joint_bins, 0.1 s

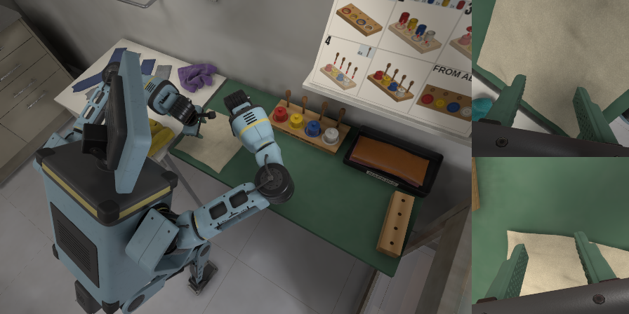R joints 140 37 -96 99 98 -87 130, 549 -167 904, 10 3 -99, -92 -38 -10, 54. L joints 140 12 -92 105 89 -94 25, 475 4 903, 28 11 -95, -88 -36 -30, 55. Torso joints 289. Base. Camera 93 -623 1813, 33 40 -85, 59 -79 -15

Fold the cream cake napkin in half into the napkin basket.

128 128 128 128 128 128 127 125 128 128 128 127 128 128 128 127 128 128 128 128
